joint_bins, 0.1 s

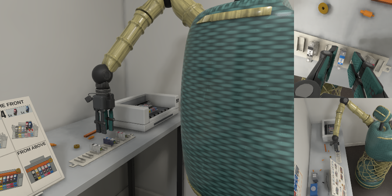R joints 133 16 36 120 119 41 -113, 607 -42 84, 1 0 -100, 5 -100 0, 34. Torso joints 594. Base. Camera -109 667 409, 56 -81 -20, -82 -57 -2

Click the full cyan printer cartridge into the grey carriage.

125 127 126 127 125 125 130 62 128 128 128 128
